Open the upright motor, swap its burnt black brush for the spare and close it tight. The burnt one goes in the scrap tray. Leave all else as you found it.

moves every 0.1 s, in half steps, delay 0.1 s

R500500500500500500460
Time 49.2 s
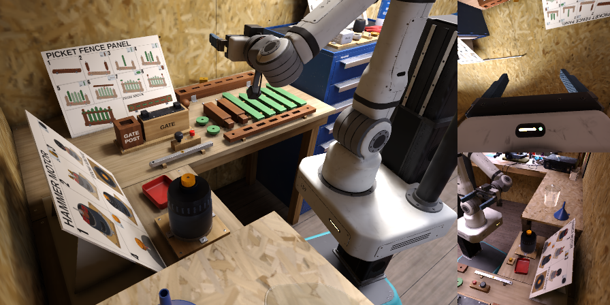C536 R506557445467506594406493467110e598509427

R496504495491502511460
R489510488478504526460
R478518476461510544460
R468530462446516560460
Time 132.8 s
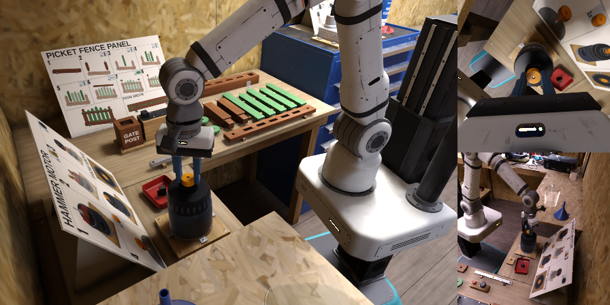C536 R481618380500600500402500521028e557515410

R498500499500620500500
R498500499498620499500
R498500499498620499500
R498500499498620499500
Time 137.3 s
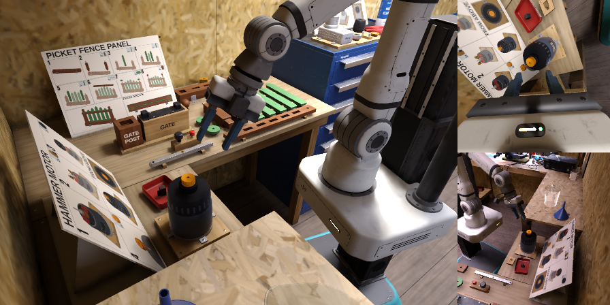C536 R494596385456588483588546511050e600509426

hold
hold
hold
hold
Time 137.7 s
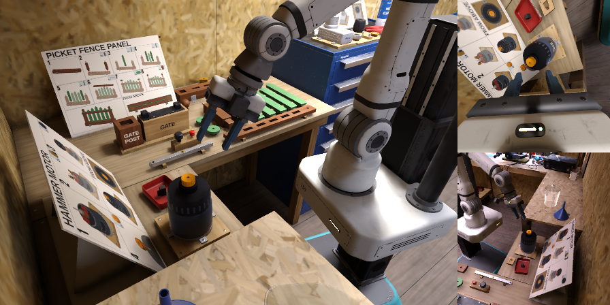C536 R494596385456588483588546511050e600509426

done
